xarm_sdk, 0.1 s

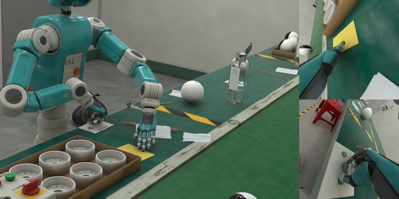R 236 -44 8, -2 4 -100, 43 90 2, 6, tips 11 19 73, 12 40 73, 4 29 45, -7 28 40, -14 27 36. L 437 -49 3, -2 16 -99, -42 89 15, 19, tips 36 -69 49, 18 -94 64, 3 -101 68, -12 -95 64, -26 -82 56. Camera 1203 -1303 630, -49 81 -31, 84 54 7
right.set_servo_cartesian([236.2, -44.0, 8.2, 178.7, -2.0, 154.6])
right.set_gripper_position(78)
right.move_thumb(11.2, 18.8, 72.7)
right.move_index(12.0, 39.7, 72.8)
right.move_middle(4.2, 29.2, 44.7)
right.move_ring(-6.6, 27.6, 40.1)
right.move_little(-14.2, 26.5, 36.0)
left.set_servo_cartesian([437.2, -49.4, 3.5, 171.3, 2.5, -155.1])
left.set_gripper_position(256)
left.move_thumb(36.2, -68.8, 49.1)
left.move_index(17.7, -94.5, 64.2)
left.move_middle(2.9, -101.1, 67.5)
left.move_ring(-12.1, -95.2, 64.3)
left.move_little(-26.1, -81.9, 55.5)

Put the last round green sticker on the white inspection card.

right.set_servo_cartesian([235.8, -43.2, 5.7, 179.1, -2.1, 154.6])
right.set_gripper_position(0)
right.move_thumb(11.5, 22.3, 71.6)
right.move_index(12.0, 37.1, 71.9)
right.move_middle(4.2, 29.5, 44.4)
right.move_ring(-6.6, 27.7, 39.7)
right.move_little(-13.9, 26.5, 35.9)
left.set_servo_cartesian([436.7, -48.6, 2.3, 170.8, 2.4, -155.2])
left.set_gripper_position(207)
left.move_thumb(36.3, -68.9, 49.1)
left.move_index(17.8, -94.0, 64.0)
left.move_middle(3.4, -94.4, 74.1)
left.move_ring(-11.6, -94.9, 64.5)
left.move_little(-26.1, -82.2, 55.4)
